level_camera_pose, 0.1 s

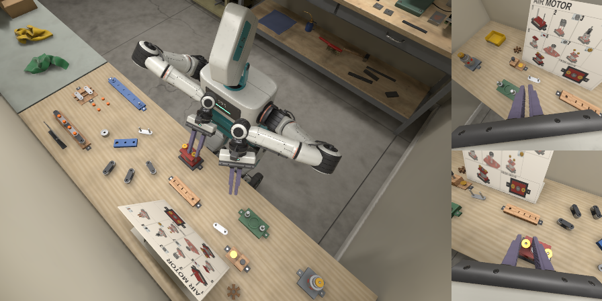R -116 1027 550, -28 81 -52, -88 0 47, 30. L 60 928 330, -6 82 -57, -100 0 10, 9. Base. Camera 1151, 3 88 48, 100 -3 0
R471757387472581448412500547030 L515732332494582443400500510009 B500500500

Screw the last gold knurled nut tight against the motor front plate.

R471755388476587456412500547030 L515732333494582443400500510010
